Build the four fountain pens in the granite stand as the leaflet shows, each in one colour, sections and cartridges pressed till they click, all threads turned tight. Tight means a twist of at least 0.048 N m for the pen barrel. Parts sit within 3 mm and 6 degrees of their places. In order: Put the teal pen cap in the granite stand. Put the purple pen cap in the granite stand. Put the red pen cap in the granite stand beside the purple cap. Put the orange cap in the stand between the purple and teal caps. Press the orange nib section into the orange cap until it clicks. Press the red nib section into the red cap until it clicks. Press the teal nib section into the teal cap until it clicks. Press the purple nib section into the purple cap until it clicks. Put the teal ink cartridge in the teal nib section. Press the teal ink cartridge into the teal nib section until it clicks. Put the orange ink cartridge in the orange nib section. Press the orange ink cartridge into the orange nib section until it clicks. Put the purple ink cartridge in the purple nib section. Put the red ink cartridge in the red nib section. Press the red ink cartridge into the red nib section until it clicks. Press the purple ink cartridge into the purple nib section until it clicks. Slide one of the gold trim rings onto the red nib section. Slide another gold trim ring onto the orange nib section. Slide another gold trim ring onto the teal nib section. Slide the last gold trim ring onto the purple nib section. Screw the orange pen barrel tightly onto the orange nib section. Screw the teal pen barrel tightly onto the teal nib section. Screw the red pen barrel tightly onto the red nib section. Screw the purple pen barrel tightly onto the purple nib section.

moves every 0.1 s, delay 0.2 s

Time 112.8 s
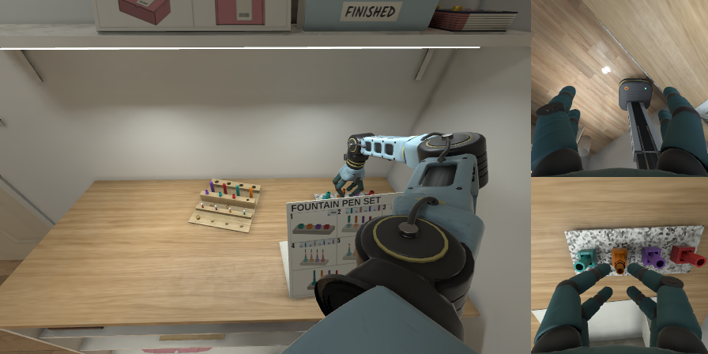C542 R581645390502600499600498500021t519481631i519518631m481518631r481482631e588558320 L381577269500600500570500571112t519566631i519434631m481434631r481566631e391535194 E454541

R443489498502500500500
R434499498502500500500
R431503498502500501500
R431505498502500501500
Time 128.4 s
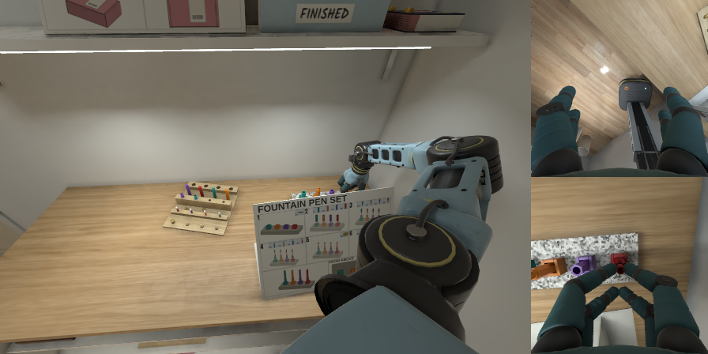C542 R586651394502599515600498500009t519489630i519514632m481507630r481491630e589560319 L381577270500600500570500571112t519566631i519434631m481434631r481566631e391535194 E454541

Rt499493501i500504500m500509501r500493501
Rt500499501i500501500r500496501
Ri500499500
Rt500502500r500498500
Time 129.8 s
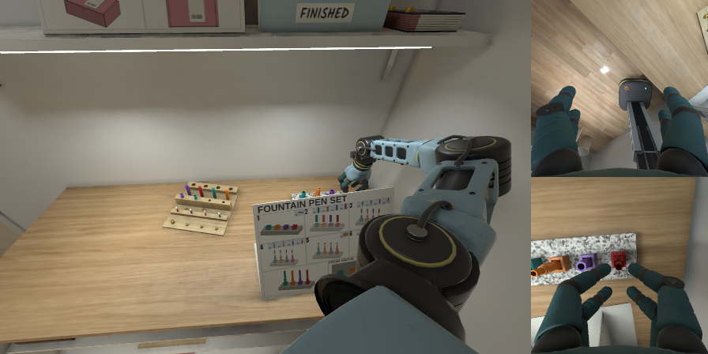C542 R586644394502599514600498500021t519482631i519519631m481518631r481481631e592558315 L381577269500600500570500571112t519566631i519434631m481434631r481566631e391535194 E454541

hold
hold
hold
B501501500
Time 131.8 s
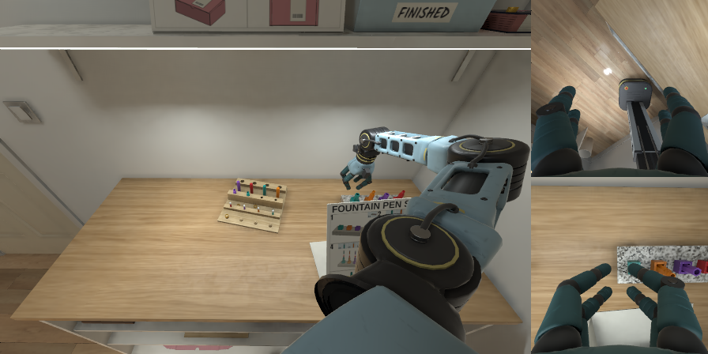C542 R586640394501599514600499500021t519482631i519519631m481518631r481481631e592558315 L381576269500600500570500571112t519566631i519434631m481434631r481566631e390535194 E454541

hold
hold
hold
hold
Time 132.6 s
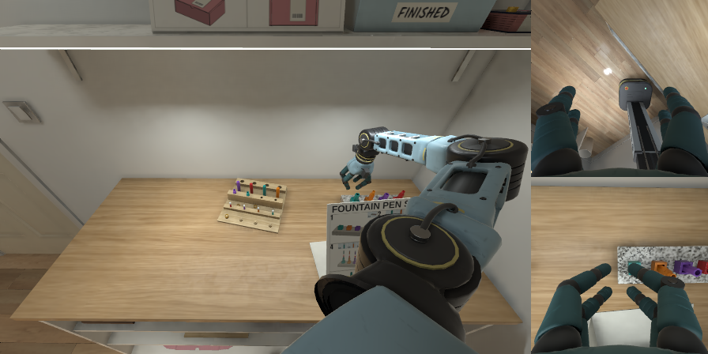C542 R586640394502599514600498500021t519482631i519519631m481518631r481481631e593558315 L381577269500600500570500571112t519566631i519434631m481434631r481566631e391535194 E454541

R460490498
R444497499
R432503499500501501500
R428505499
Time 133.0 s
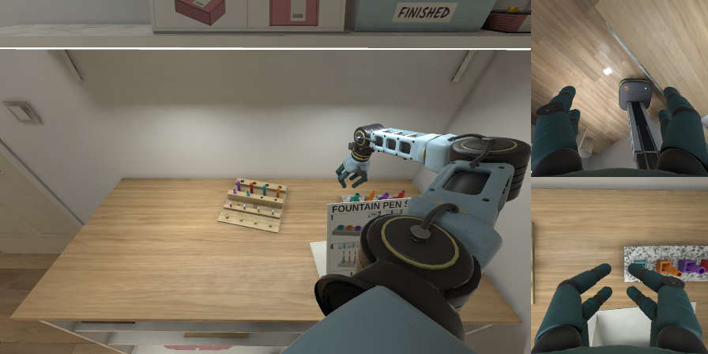C542 R577637394502599514600498500021t519482631i519519631m481518631r481481631e592557316 L381577269500600500570500571112t519566631i519434631m481434631r481566631e391535194 E454541

R427506498
R428506498
R428505498
R429505498
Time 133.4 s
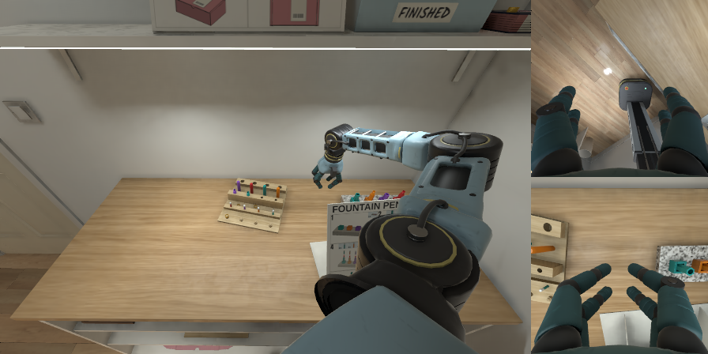C542 R553639394502599514600499499021t519482631i519519631m481518631r481481631e585559323 L381577269500600500570500571112t519566631i519434631m481434631r481566631e391535194 E454541

R428505498500501501500
R428505498
R428505498e453508524
R428505498
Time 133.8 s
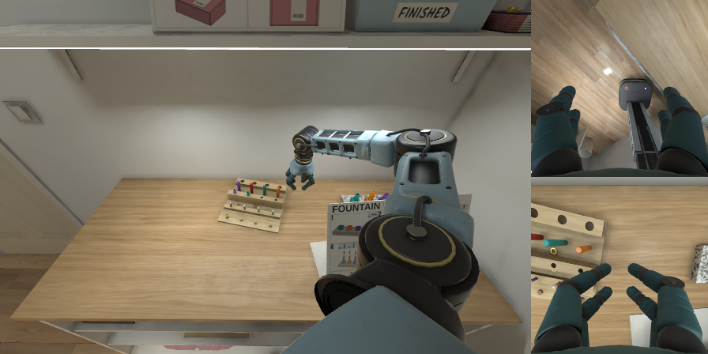C542 R525641394501599514600499498021t519482631i519519631m481518631r481481631e573563332 L381577269500600500570500571112t519566631i519434631m481434631r481566631e391535194 E454541

R428505498
R429506498501501501500
R433509498
R440513498
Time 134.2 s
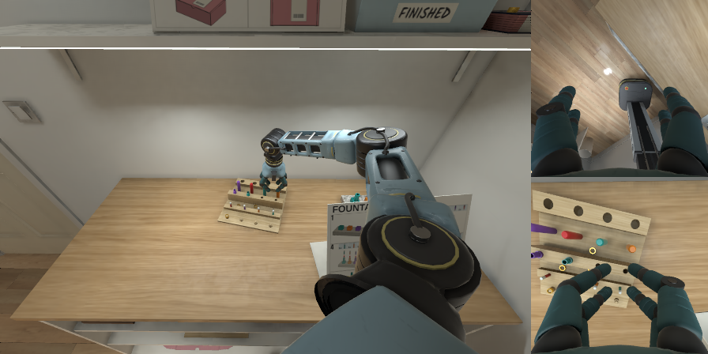C542 R503644394501599514600499498021t519482631i519519631m481518631r481481631e555566339 L382577269500600500570500571112t519566631i519434631m481434631r481566631e391535194 E454541

R459520498
R478524498
R493519498
hold
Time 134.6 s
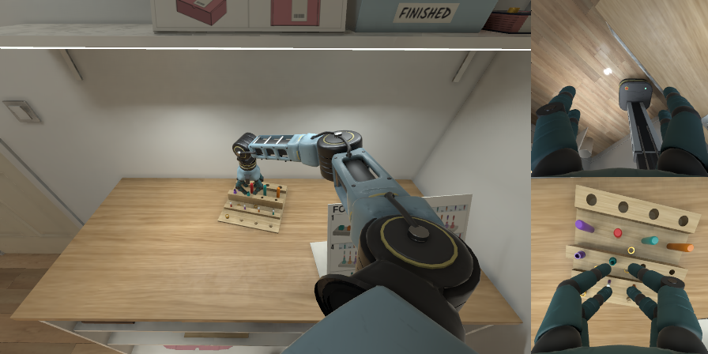C542 R484650394501599514600499497021t519482631i519519631m481518631r481481631e540570340 L382577269500600500570500571112t519566631i519434631m481434631r481566631e392535194 E454541

hold
hold
R501499499
hold
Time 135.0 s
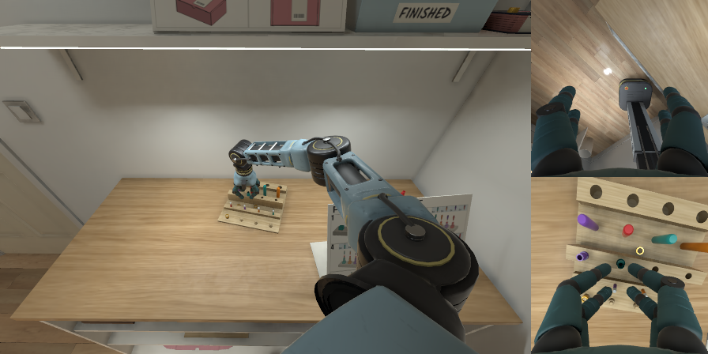C542 R483653394500599514600500497021t519482631i519519631m481518631r481481631e538572340 L382577269500600500570500571112t519566631i519434631m481434631r481566631e391535194 E454541

hold
R501499499
R502499499
hold
R501499499
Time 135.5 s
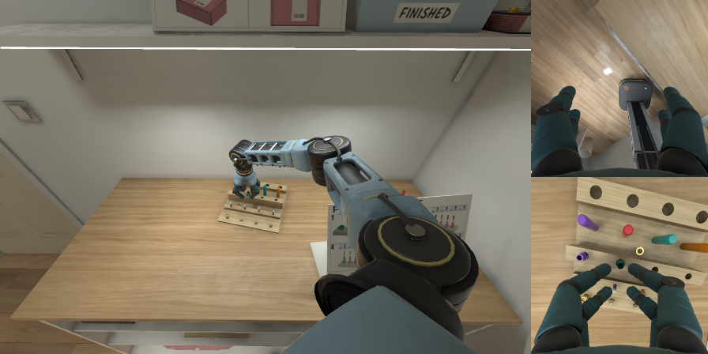C542 R483653394500599514600500497021t519482631i519519631m481518631r481481631e538572340 L382577269500600500570500571112t519566631i519434631m481434631r481566631e392535194 E454541

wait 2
R500509499
R501517499t500506500i500495500m500495500r500505500
R501516498
Rm500495500
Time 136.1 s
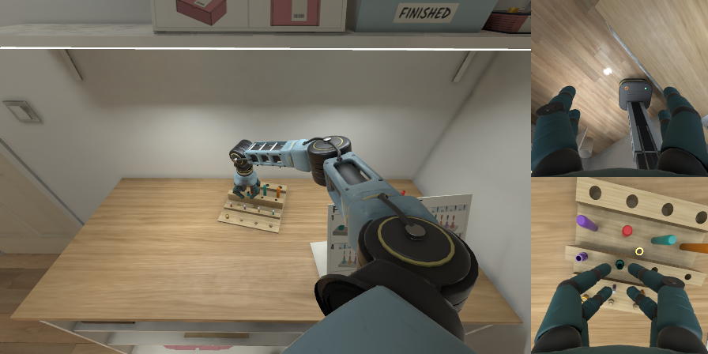C542 R483654395500599514600500497021t519482631i519519631m481518631r481481631e537573339 L382577269500600500570500571112t519566631i519434631m481434631r481566631e392535194 E454541

R500502499500500500500t500506500i500495500m500495500r500505500
Rt500506500i500495500m500495500r500505500
R501499499t500506500i500495500m500495500
Rt500500499i500500499m500495500r500505500
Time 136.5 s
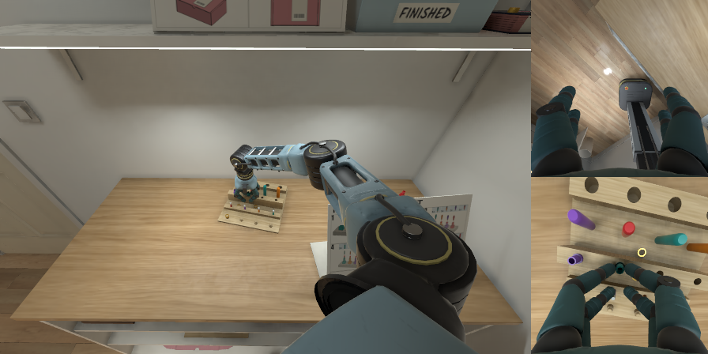C542 R483658394500599514600500497009t519489631i519513631m481512631r481487631e536574339 L382577269500600500570500571112t519566631i519434631m481434631r481566631e392535194 E454541

Ri500500499m500495500r500505500
Rm500495500
Rt500502500i500498500m500499500r500501500
Rt500505499i500493498m500495497r500505498
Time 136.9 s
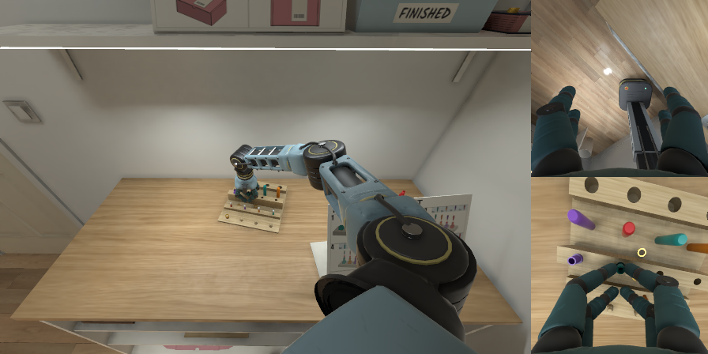C542 R483658394501599514600500497009t519489631i519514631m481507631r481492631e536574339 L382577269500600500570500571112t519566631i519434631m481434631r481566631e392535194 E454541

Rt500508497i500488496m500490495r500509495
Rt500508496i500488495m500489494r500510494
Rt500508497i500487495r500511495
hold
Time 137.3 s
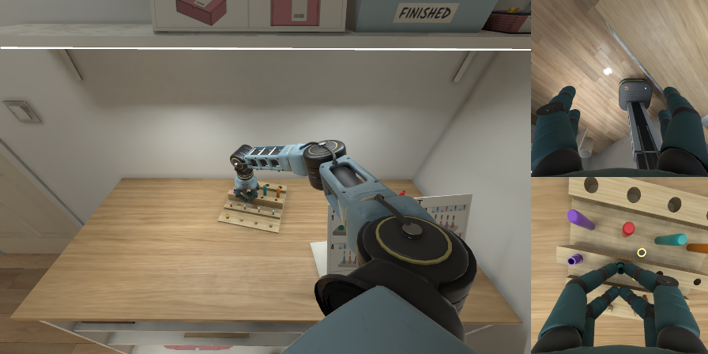C542 R483658394501599514600500497006t519491631i519513631m481505631r481493631e536574339 L382577269500600500570500571112t519566631i519434631m481434631r481566631e392535194 E454541

Rr500510496
hold
hold
R500486498
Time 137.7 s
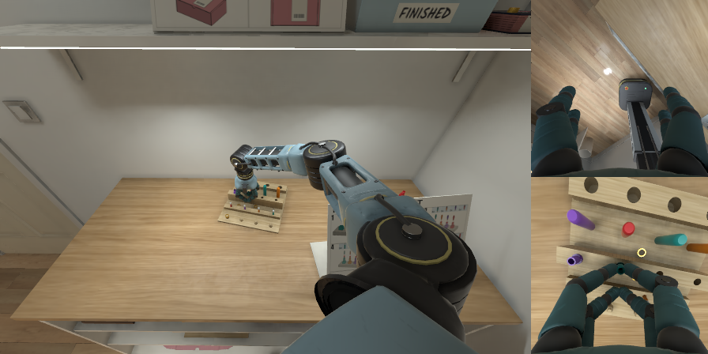C542 R483658394501599514600500497005t519491631i519512631m481505630r481493630e536574339 L382577269500600500570500571112t519566631i519434631m481434631r481566631e392535194 E454541

R501472498
R503459498
R508455498
R523459498
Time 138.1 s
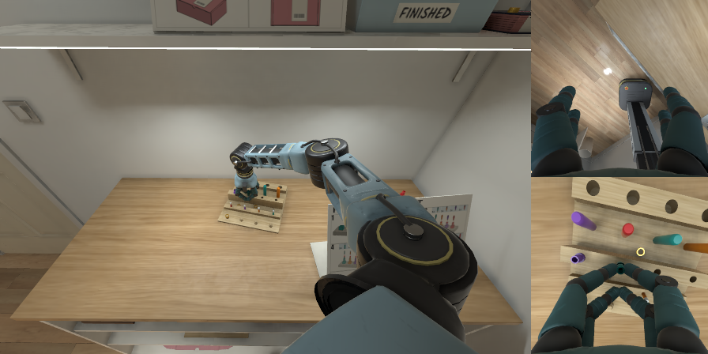C542 R484652394500599514600500497005t519491631i519512631m481505630r481493630e540571340 L382577269500600500570500571112t519566631i519434631m481434631r481566631e392535194 E454541

R541467497
R558478496
R569488495
R574493495
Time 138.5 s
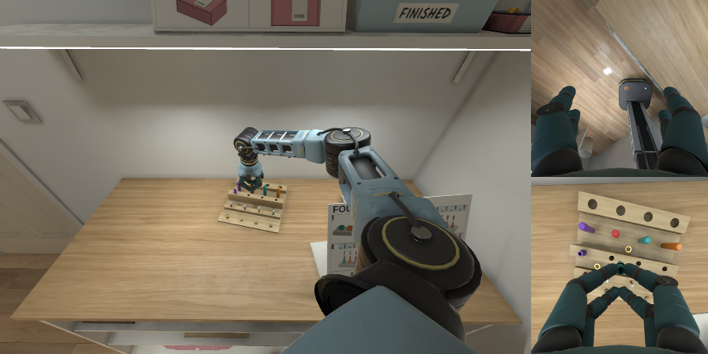C542 R493639394500599515600500497005t519491631i519512631m481505630r481493630e554565339 L382577269500600500570500571112t519566631i519434631m481434631r481566631e392535194 E454541

R575496494
R574496494
R574496494
R573495495
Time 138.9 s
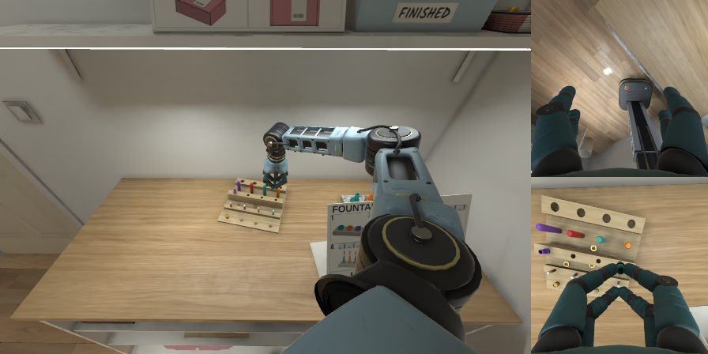C542 R517637392500599515600500497005t519491631i519512631m481505630r481493630e573562332 L382577269500600500570500571112t519566631i519434631m481434631r481566631e391535194 E454541

R573495495
R573495494
R573495494e530494471
R574495494e526496472
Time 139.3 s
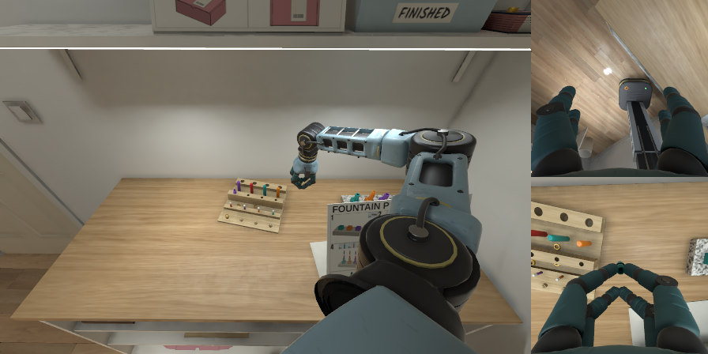C542 R542636391500599514600500497005t519491631i519512631m481505630r481493630e587558322 L381577269500600500570500571112t519566631i519434631m481434631r481566631e391535194 E454541

R573495495e523498473
R573495495
R572496495
R570499494
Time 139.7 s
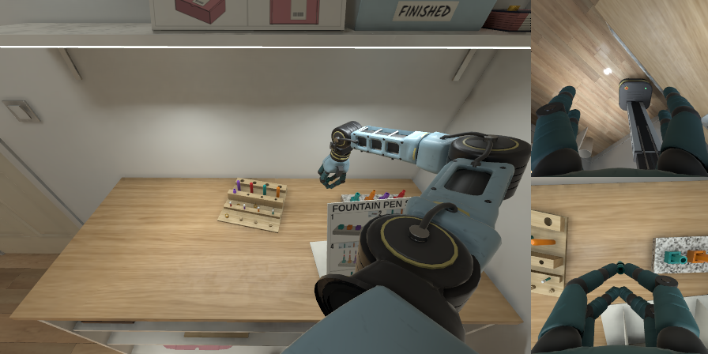C542 R568634389500599514600500497005t519491631i519512631m481505630r481493630e595557312 L381576269500600500570500571112t519566631i519434631m481434631r481566631e391534194 E454541

R563504495
R545514496
R525521497
R509517498
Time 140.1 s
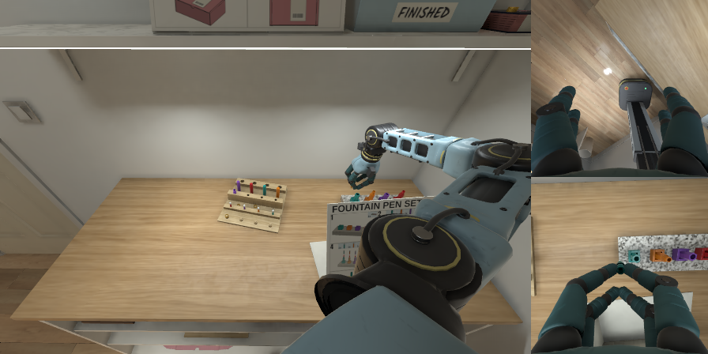C542 R591635388500599514600501497005t519491631i519512631m481505630r481493630e597556308 L381577269500600500570500571112t519566631i519434631m481434631r481566631e391535195 E454541

R502509498
hold
R500499498
hold
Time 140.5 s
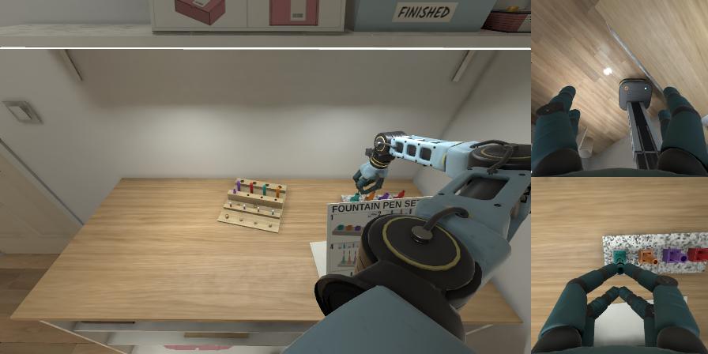C542 R595640387500599514600500497005t519491631i519512631m481505630r481493630e597557308 L381577269500600500570500571112t519566631i519434631m481434631r481566631e391535194 E454541

hold
hold
R499500499
R498500499
hold
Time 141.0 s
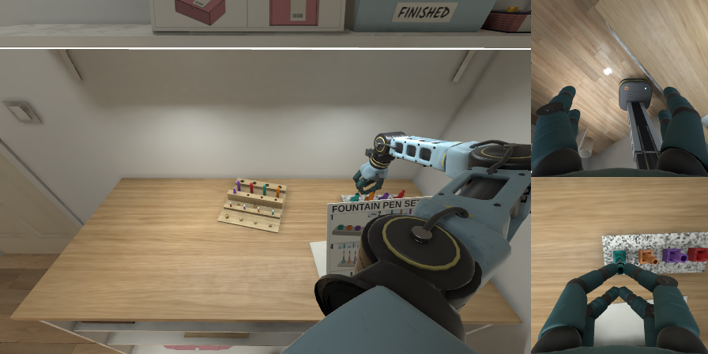C542 R595640388501599514600500497005t519491631i519512631m481505630r481493630e597557308 L381577269500600500570500571112t519566631i519434631m481434631r481566631e391535194 E454541

hold
hold
R500500498
R501502498
R501505498
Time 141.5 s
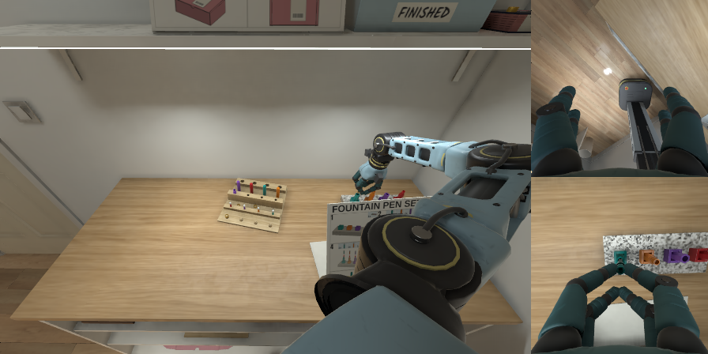C542 R595640388501599514600500497005t519491631i519512631m481505630r481493630e597557309 L381577269500600500570500571112t519566631i519434631m481434631r481566631e391535194 E454541

R501507499
R500509499e498505503 Le500500500
R500509499
R500508499
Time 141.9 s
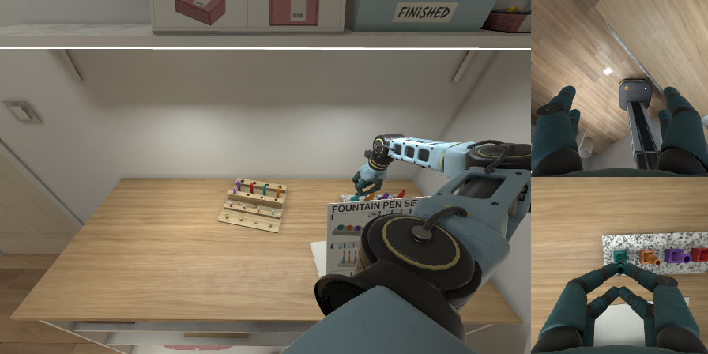C542 R595642388501599514600500497005t519491631i519512631m481505630r481493630e596557309 L381577269500600500570500571112t519566631i519434631m481434631r481566631e391535194 E454541

R500507499
R500508498
R500508498
R500509498
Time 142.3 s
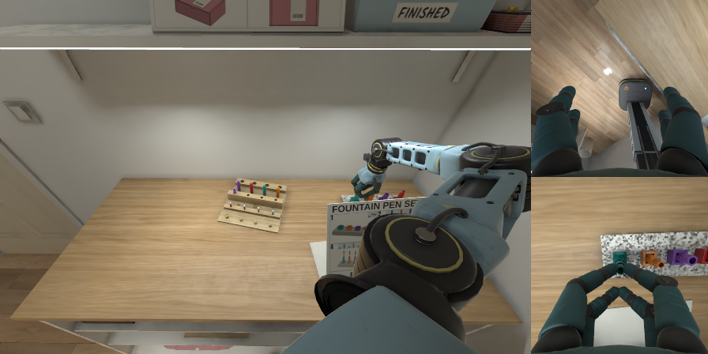C542 R595646388501599514600500497005t519491631i519512631m481505630r481493630e596559310 L381577269500600500570500571112t519566631i519434631m481434631r481566631e391535194 E454541

R500508499
R500505499
hold
hold
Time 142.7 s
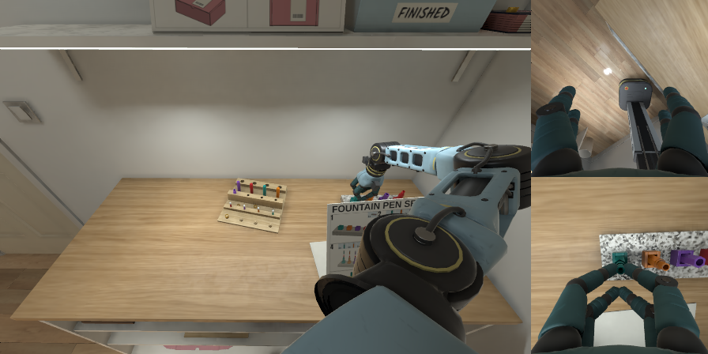C542 R595649387501599514600500497005t519491631i519512631m481505630r481493630e595559312 L381577269500600500570500571112t519566631i519434631m481434631r481566631e391535194 E454541

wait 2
Rt500513494i500480491m500483491r500517491
R500500499t500519489i500471483m500474483r500526483
R500502499t500520488i500469481m500472481r500528481
R500504499t500520489
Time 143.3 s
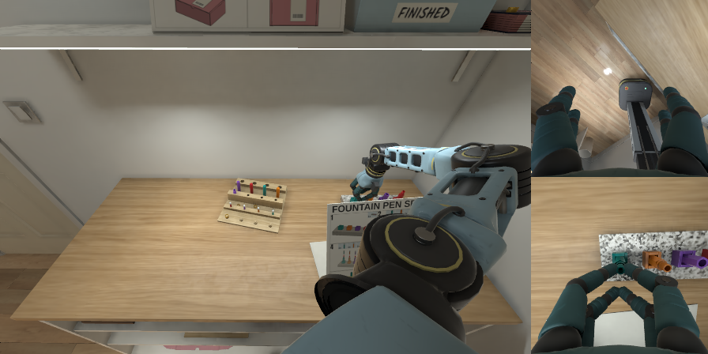C542 R595650388501599514600500497004t519492631i519512631m481505630r481494630e595559312 L381577269500600500570500571112t519566631i519434631m481434631r481566631e391535194 E454541

R500505498t500519490
R500506498
R500507498
R501509499
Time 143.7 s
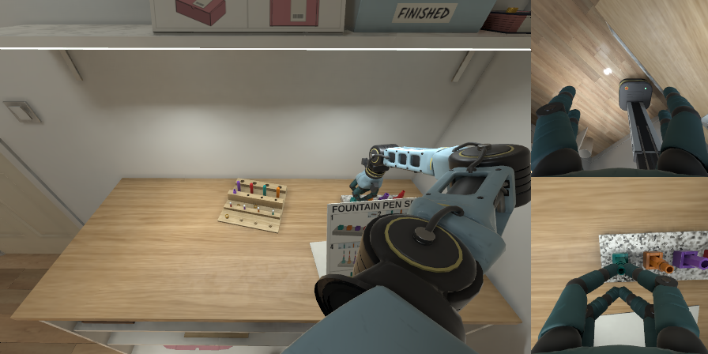C542 R595651388501599515600500497003t519492630i519512631m481504630r481494630e595559313 L381577270500600500570500571112t519566631i519434631m481434631r481566631e391535195 E454541

R501511499
R501512499
hold
hold
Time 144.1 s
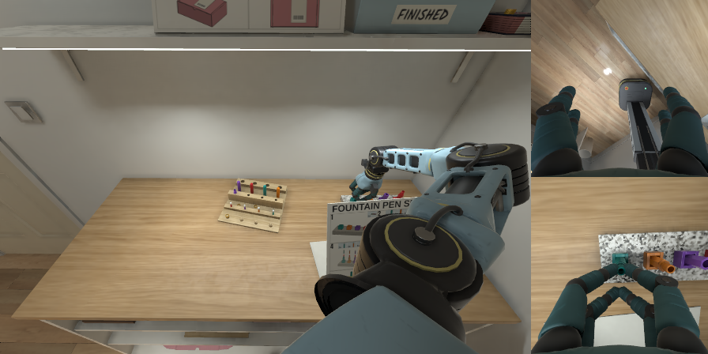C542 R596652389501599516600500497003t519492630i519512630m481504630r481494630e595560314 L381577270500600500570500571112t519566631i519434631m481434631r481566631e392535196 E454541

R501510499
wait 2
R501507499t500510495i500484493m500485492r500515492
R501503499t499500500i500500501m500501500r500501500
R501500499t500498500i500502500m500502500r500498500
R501498499t500496500i500504500m500504500r500496500
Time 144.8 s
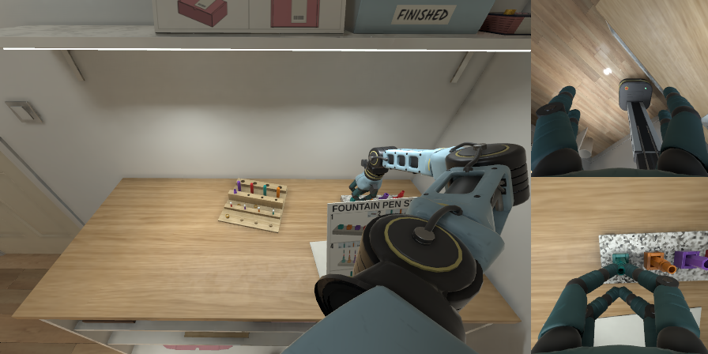C542 R595651389501599516600500497004t519492630i519512630m481505630r481494630e595559314 L381577270500600500570500571112t519566631i519434631m481434631r481566631e392535196 E454541

R501498499t500491500i500508500m500510500r500490500
R501498498t500490500i500510500m500510500
Rt500492501i500508500m500509500r500492500
Rt500497501i500500501m500505500
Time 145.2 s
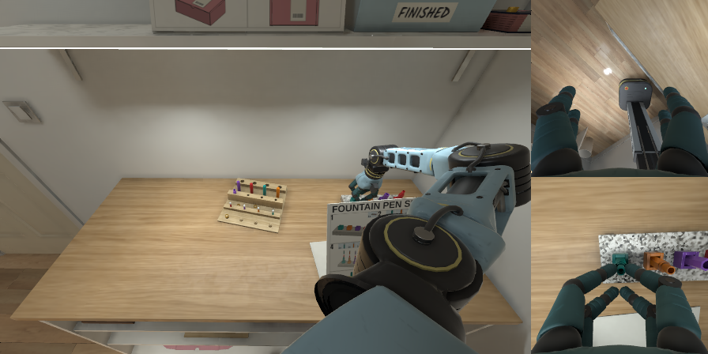C542 R595651388501599514600500497015t519486630i519517630m481511631r481488630e594559312 L381577269500600500570500571112t519566631i519434631m481434631r481566631e391535194 E454541

Rt500500501
hold
R500499499
R500497499r500499501
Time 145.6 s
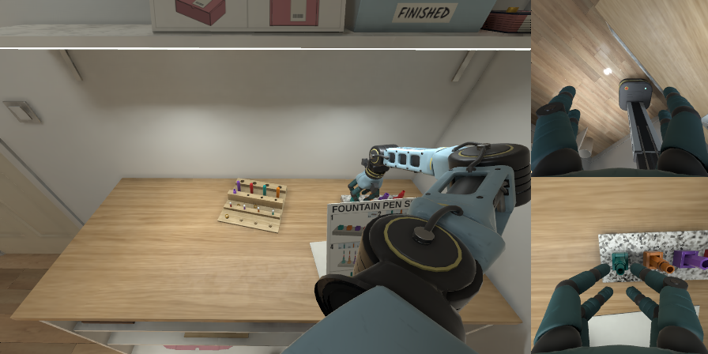C542 R595651388501599514600500497023t519481631i519520631m481518631r481483630e594559313 L381577269500600500570500571112t519566631i519434631m481434631r481566631e391535194 E454541

R499488499i500499500
R500478498
R500470498m500501500
R500469498e508497489
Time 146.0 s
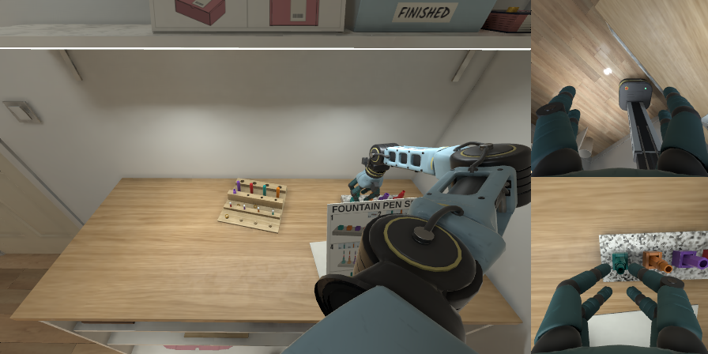C542 R595648387501599514600500497021t519481631i519519631m481518631r481481631e595558311 L381577269500600500570500571112t519566631i519434631m481434631r481566631e391535194 E454541

R500478499e505500493
R500488499
hold
hold
